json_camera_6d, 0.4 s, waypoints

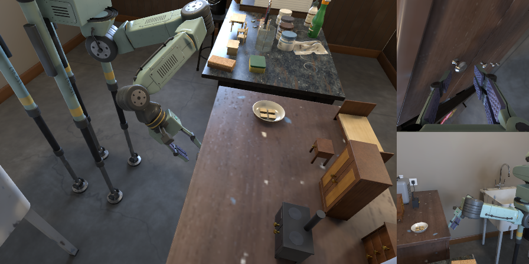R -27 54 741, 59 58 56, -77 62 16, 47. Camera 658, 4 -69 -72
{"arm": {"position": [-0.027, 0.054, 0.741], "rotation": [0.254, 0.530, -0.809, -0.768, 0.619, 0.164], "gripper": 0.047}}

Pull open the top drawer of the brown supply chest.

{"arm": {"position": [-0.008, 0.072, 0.758], "rotation": [0.252, 0.528, -0.811, -0.768, 0.619, 0.164], "gripper": 0.046}}
